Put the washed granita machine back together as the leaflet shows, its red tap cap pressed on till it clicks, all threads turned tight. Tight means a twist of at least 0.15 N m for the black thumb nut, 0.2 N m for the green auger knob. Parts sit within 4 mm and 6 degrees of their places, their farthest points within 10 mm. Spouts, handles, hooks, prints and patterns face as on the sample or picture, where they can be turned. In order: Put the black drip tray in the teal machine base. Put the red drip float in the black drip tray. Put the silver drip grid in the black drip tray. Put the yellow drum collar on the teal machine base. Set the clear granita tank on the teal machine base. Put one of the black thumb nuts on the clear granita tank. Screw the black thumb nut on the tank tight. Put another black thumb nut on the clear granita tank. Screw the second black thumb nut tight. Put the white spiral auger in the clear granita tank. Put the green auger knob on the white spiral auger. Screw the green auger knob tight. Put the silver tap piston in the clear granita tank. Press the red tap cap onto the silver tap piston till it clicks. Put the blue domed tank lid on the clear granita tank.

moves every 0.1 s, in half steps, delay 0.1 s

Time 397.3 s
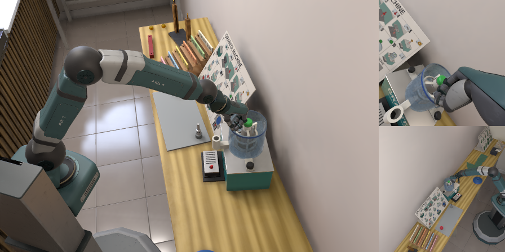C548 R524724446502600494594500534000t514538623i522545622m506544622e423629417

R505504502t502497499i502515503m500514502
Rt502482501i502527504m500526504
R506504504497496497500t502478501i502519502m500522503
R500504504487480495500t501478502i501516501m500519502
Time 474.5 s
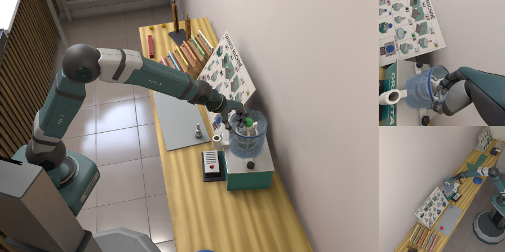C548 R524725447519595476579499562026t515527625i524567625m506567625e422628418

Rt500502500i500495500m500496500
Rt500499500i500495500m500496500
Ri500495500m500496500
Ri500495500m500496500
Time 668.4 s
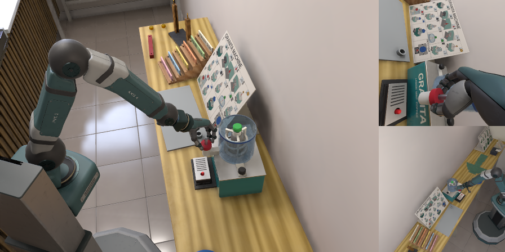C548 R498743445526593474572499570034t515521624i524570625m506570625e415624418

R499496498t501508499i499495499
R499494498t500507499m500496499
Ri499495499m500497499
Rt499506499
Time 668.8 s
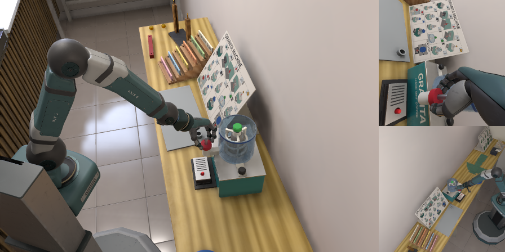C548 R498743445525593474572500570035t515521624i524570626m507571625e414624418

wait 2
Ri500495499
Rt499505499
hold
Ri499496499
Rt499504500i499497500m500498500
Rt500501500i500499500m500499500
Rt500499500i500501500m500501500
Rt500497500i500503500m500503500
Rt500495500i500505500m500505500
Rt500494500i500509500m500507500
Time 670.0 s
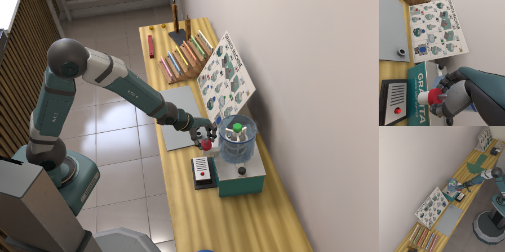C548 R498742445525593474572500570038t515519624i525572626m507573625e414623418

Rt500496500i499506500
Rm500503500
hold
hold
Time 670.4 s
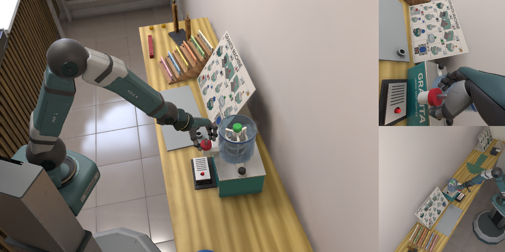C548 R498742445525593474572500570051t515514625i524580626m507579626e414623418

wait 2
R500494500
R500488500
R500472500
R500456500t500506500i500494500m500495500
R500436496500502500500
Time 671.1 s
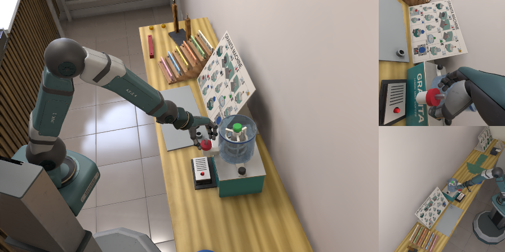C548 R498739445525593474572500570051t515514625i524580626m507579626e412622417

R500424485503506501500m500495500
R500432448507520506500t500504499i500497499m500498499
R499454411511536511500t500499500m500499500
R499484385515546511500t500501500m500499500
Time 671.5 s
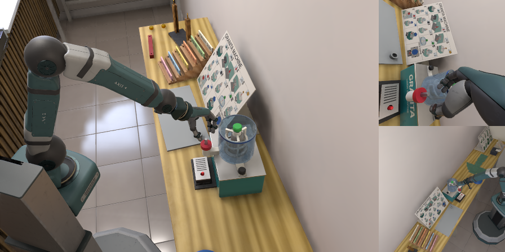C548 R497725438521595475578500563038t515521624i524573625m507574625e400617411

R500508376515550509500i500501500
R499524374517550508500
R498534373516552506500
R496540373515552505500
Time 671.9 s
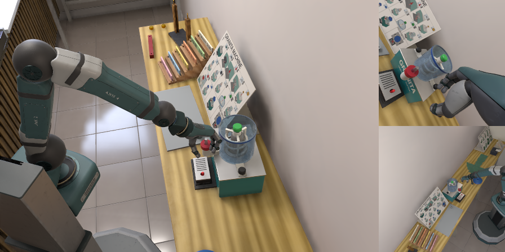C548 R497725417508598481593499536038t515521624i524573625m507573625e400617407

R494546374514550503500
R494550374514550503500
R494554374515550500500
R494558374514550498500
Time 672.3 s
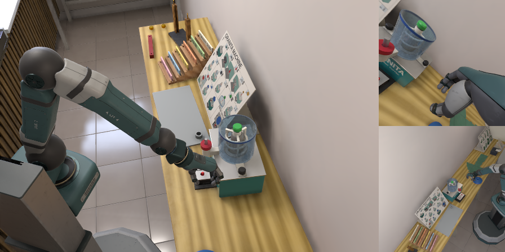C548 R495734394500600491600500501038t515521624i524573625m507573625e405619401

R492562375514550496500
R491566376513548495500t500499500
R490570380513546495500
R490574385512544493500
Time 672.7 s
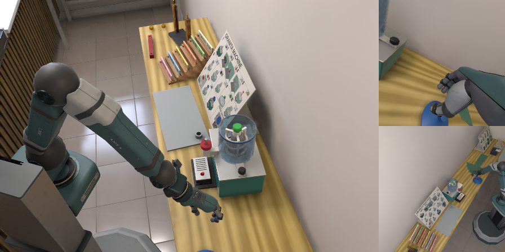C548 R494746370501600502594500466038t515521624i524573625m507573625e415624392

R491574393510540493500
R492570414508532494500
R493562438505522496500
R495546463502512495500
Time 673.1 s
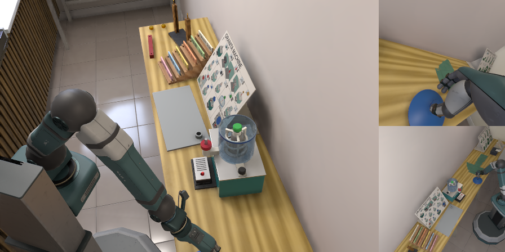C548 R493761350506599510581501441039t515520624i524573625m507573625e424633379

R497530482501506497500
R497514493
hold
hold
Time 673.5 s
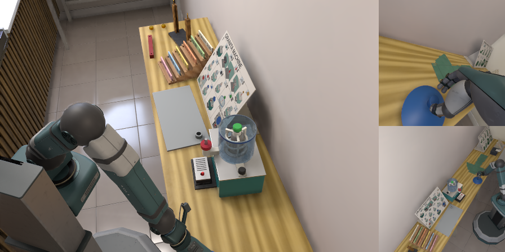C548 R493768345508599511577500437039t515520624i524573625m507573625e428638375

hold
hold
R497514499
R497526499500500500500
R497536499
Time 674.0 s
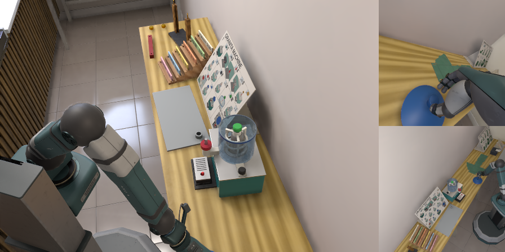C548 R493769345508599510577500437039t515520624i524573625m507573625e428639375

R499538498
R500530500
R500518500
hold
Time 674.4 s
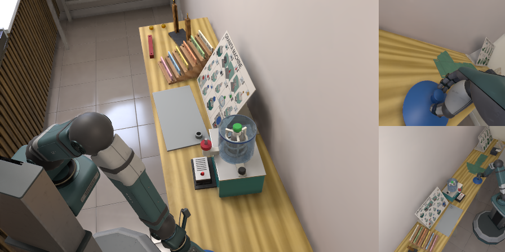C548 R493776345508599510577500437039t515520624i524573625m507573625e433644372

hold
hold
Rt500505500i500496500m500495500
hold
Rt500505500i500496500m500495500
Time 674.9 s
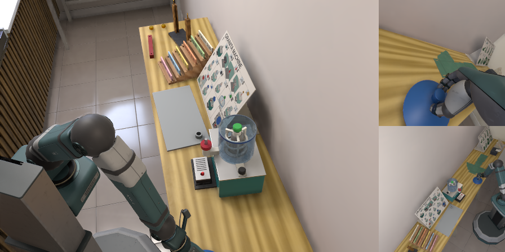C548 R493777345508599510577500437038t515521624i524573625m507573625e433644372

Rt500505500i500496500m500495500
Rt500504500i500496500m500495500
Rt500504500i500496500m500495500
Rt500504500i500496500m500495500
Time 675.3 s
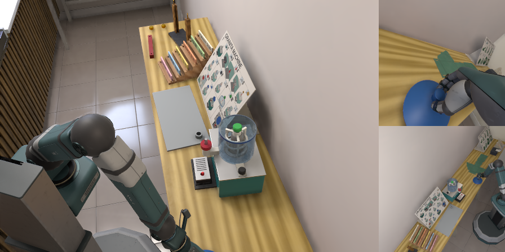C548 R492777345508599510577500437025t515527624i524568625m507566625e433644372

Rt500504500i500496500m500495500
Rt500499500i500495500m500499500
Rt500503499i500499500m500498499
Rt501509497i499498499m499496498
Rt501514496i499497498m499495497
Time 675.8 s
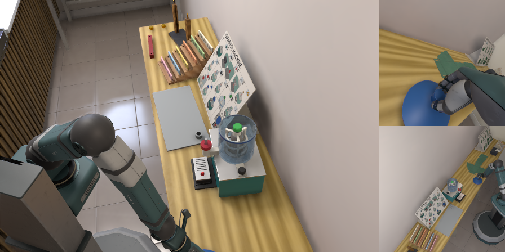C548 R493777345508599510577500437021t515527625i524563626m507562626e433644372

Rt501510498i499497499m500496499
Ri500496499m500496498
Rm500495499
Rt500509498m500495498
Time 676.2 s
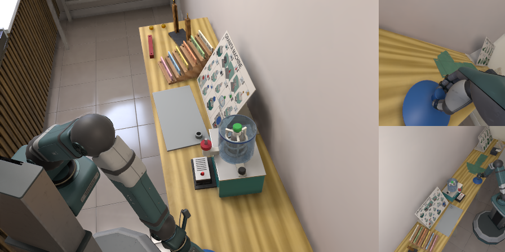C548 R492777345508599510577500437018t516530624i524564625m506562625e433644372

Ri499495499
R500498500t500510497m500495498
R500492500
R500482500
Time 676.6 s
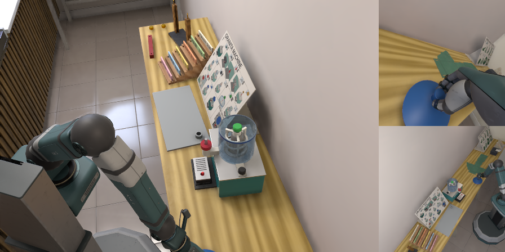C548 R492776345508599510577500437018t515530624i524564625m507562625e433644372

R500468500
R502448504
R501430508500498500500
R504414516500496500500
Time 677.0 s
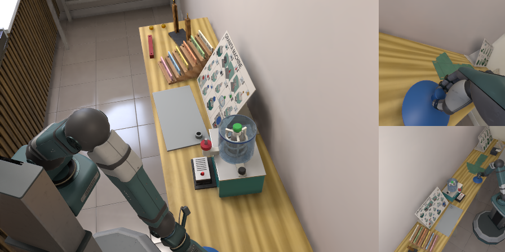C548 R493770345508599510577500437018t515531624i524564625m507562625e429640374

R508404525500494500500
R515398539500492500500t501511497i499494498m499494497
R518398553500488500500t501512497
R522398567500484500500
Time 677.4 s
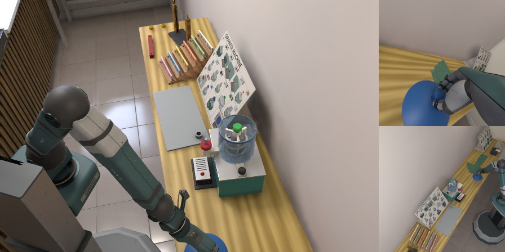C548 R495748351508599511580500441017t515531624i524564625m506562625e415626385

R527402580500482500500m500494498
R533408593500480500500
R535414603501478502500
R538420610501476502500
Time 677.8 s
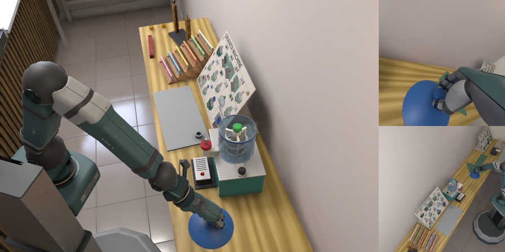C548 R500729368507599511588499452017t515531624i524564625m506562625e405619395

R540428614500474500500
R542436619502474499500
R542444624502474499500
R543450625502474499500
